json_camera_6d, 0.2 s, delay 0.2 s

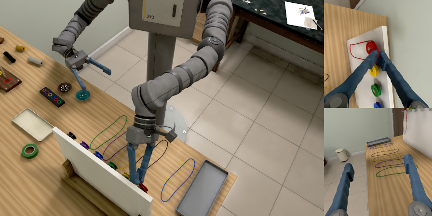R -289 -125 1225, 71 66 -25, -68 56 -47, 124. L -75 213 828, -14 98 14, -62 2 -78, 1. Camera 1093, 8 -60 -80
{"right": {"position": [-0.289, -0.125, 1.225], "rotation": [0.170, -0.508, -0.845, -0.685, 0.555, -0.472], "gripper": 0.124}, "left": {"position": [-0.075, 0.213, 0.828], "rotation": [0.770, 0.199, -0.606, -0.622, 0.025, -0.783], "gripper": 0.001}}

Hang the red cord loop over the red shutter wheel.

{"right": {"position": [-0.289, -0.125, 1.225], "rotation": [0.170, -0.508, -0.845, -0.685, 0.556, -0.472], "gripper": 0.124}, "left": {"position": [-0.073, 0.211, 0.829], "rotation": [0.770, 0.199, -0.606, -0.622, 0.025, -0.783], "gripper": 0.016}}
